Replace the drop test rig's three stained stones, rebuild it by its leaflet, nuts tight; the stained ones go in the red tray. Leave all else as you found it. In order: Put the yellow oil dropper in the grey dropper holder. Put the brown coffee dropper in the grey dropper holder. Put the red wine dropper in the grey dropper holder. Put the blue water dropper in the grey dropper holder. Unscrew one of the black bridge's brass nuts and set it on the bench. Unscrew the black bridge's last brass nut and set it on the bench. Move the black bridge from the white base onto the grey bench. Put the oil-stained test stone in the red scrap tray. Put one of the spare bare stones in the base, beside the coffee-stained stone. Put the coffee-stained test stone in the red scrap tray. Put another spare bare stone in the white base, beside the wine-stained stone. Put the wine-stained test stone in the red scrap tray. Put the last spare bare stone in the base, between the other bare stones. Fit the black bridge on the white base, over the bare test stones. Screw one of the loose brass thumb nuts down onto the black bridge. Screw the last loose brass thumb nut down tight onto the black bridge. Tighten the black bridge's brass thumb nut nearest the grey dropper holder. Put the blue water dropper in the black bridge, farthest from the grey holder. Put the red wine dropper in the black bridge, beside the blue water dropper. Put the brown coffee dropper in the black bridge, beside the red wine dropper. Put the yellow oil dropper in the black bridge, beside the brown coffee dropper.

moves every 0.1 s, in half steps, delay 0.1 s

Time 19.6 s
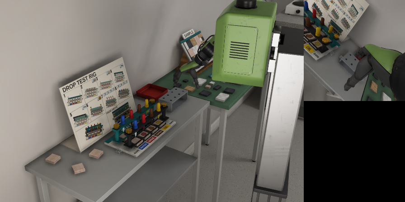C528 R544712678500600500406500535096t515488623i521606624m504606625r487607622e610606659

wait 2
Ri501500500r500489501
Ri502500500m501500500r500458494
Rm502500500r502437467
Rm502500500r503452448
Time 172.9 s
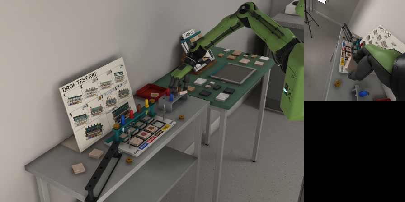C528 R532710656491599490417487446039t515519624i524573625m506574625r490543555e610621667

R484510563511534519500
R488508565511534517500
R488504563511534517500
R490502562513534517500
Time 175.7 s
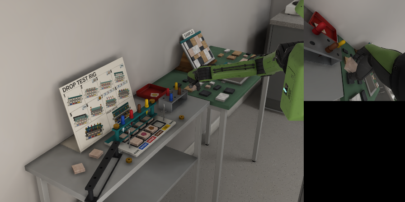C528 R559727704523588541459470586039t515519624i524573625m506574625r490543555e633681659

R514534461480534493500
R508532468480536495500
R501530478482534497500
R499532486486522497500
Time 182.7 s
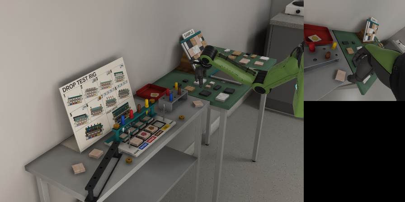C528 R562718694500600500494500600056t515511624i523582625m506582625r490540566e630695646

R496580498500482498500
R498576498500484498500
R498558498500488500500
R500534498500492500500
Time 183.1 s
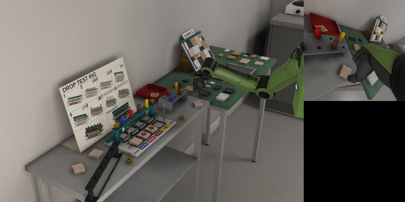C528 R562733694502600500483500599056t515511624i523582625m506582625r490540566e633699642

hold
hold
hold
hold
R502516500500498500500
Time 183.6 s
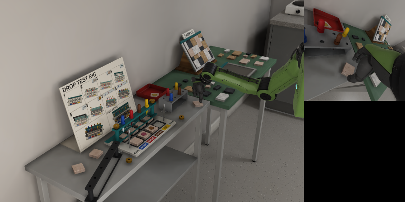C528 R562738694502600500479500598056t515511624i523582625m506582625r490540566e634700641

R506530500500496500500
R506538498500496500500
R502532500500494500500
R500520500
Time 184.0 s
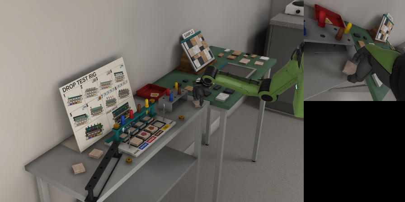C528 R562743694502600500477500597056t515511624i523582625m506582625r490540566e636701640

hold
hold
R500500498
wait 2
Rt500505500i500495500m500495500
hold
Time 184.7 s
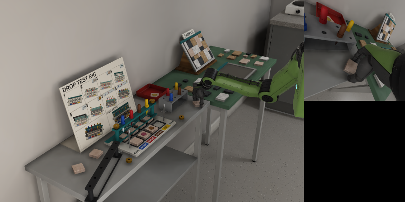C528 R562745694502600501476500597056t515511624i523582625m506582625r490540566e636702640

Rt500505500i500495500m500495500
Rt500504500i500495500m500495500
Rt500504500i500495500m500495500
Rt500504500i500495500m500495500
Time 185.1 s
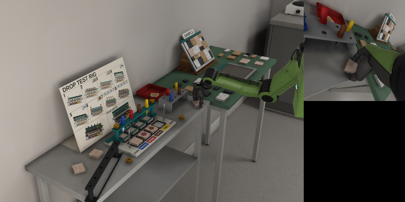C528 R562745694502600501476500597044t515517624i523576625m506576625r490540566e636702640

Rt500502500i500499500m500498500
Rt500509499i500497499m500496499r500500498
R500500500t501516497i500494498m500493497r500500497
Rt501518496i499492498m500492497
Rt501518496i499491498m500491497r500500497
Ri499491499r500500497
hold
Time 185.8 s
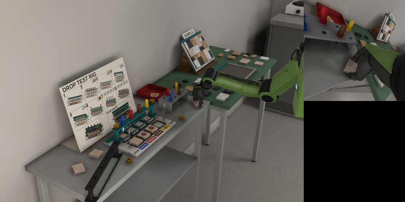C528 R562745694502600500476500597039t515519624i523573625m507573625r490540563e636702640

Rr500501497
hold
R500484500500504500500
R500458500500508500500r500501497
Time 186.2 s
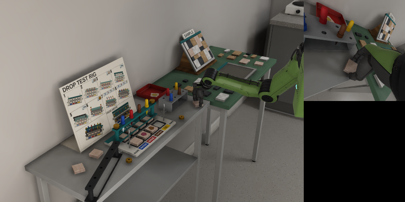C528 R562745694502600501476500597039t515519624i523573625m507573625r490541559e636702640

R498430500500514502500
R498412500500518502500
R498402502500518502500
R498400502500516502500
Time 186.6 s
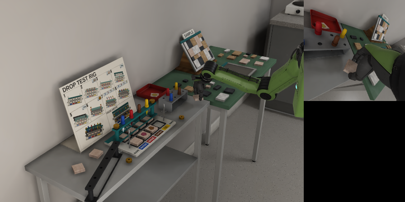C528 R562733694501600500484500599039t515519624i523573625m507573625r490542556e634699642

R498408500500514502500
R500420500500510502500
R500444500500506500500
R500474500
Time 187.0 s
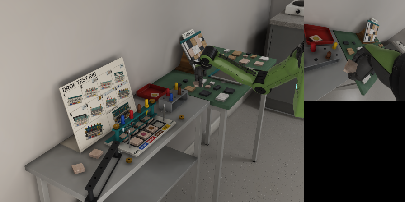C528 R562714694500600500494500600039t515519624i523573625m507573625r490542556e629694646

R500494500
hold
hold
B500500504
B500500516
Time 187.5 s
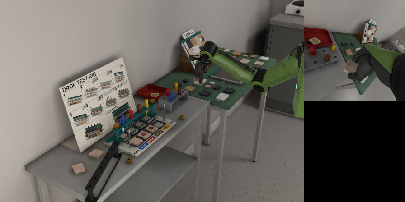C528 R562711694500600500495500600039t515519624i523573625m507573625r490542556e628692647

B500500533
R496500498 B500500550
B500500563
R498498496500500500500 B500500570
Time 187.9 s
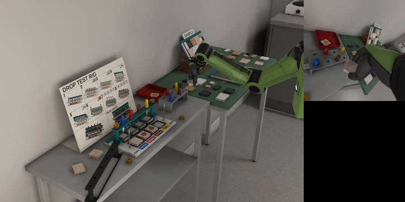C528 R550711686500600500487500599039t515519624i523573625m507573625r490542556e620692644

B500500573
R500498498 B500500570
B500500563
B500500550
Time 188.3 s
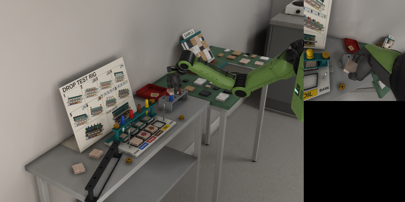C528 R523711660500600500467500595039t515519624i523573625m507573625r490542556e600692634

R502500500 B500500535
R502500502t502517497m499491498r500501500 B500500517
hold
R502498502
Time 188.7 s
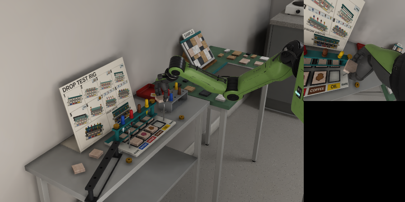C528 R511711645500600500457500590039t515519624i523573625m507573625r490543556e590693627

hold
hold
hold
R498508492504490500500
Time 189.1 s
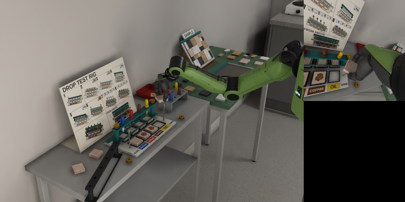C528 R512711645500600500458500591039t516519624i523573625m506573625r490543556e591692627

R499518486506480500500
R499528480508472498500
R497530478510468499500
R497530476510468499500
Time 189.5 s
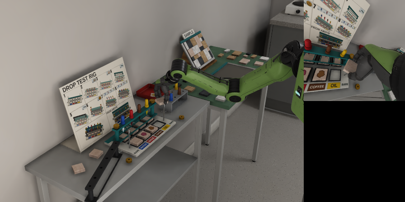C528 R511714643500600504447497585039t516519624i523573625m506573625r490543556e593695627

R497530476510468499500
R495538478508468496500
R495548480508468496500
R495564488506474498500
